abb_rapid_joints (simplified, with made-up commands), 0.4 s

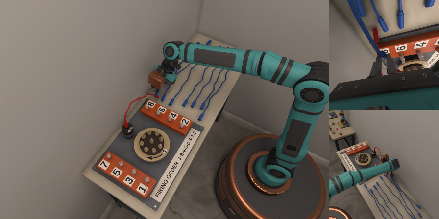R joints 21 9 98 30 68 -97, 759 -151 105, 27 40 -88, -90 42 -9, 15. Camera 625 523 1014, 8 -53 -84, -98 -17 2
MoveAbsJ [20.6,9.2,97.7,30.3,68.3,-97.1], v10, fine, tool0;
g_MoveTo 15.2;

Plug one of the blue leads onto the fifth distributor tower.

MoveAbsJ [3.7,8.7,92.1,-3.0,79.1,-85.3], v400, fine, tool0;
g_MoveTo 0.0;
